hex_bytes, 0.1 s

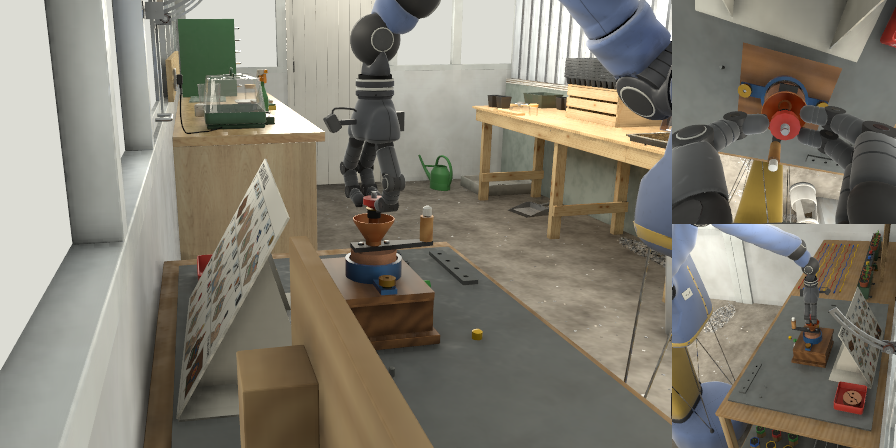R 60 267 1062, 0 100 0, -37 0 93, 35, tips 0 -30 158, 15 28 160, -15 28 160. Base. Camera 487, 0 27 96, 100 1 0

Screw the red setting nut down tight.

8008008008017FD5C3C5F800800800800800800800800800800800800
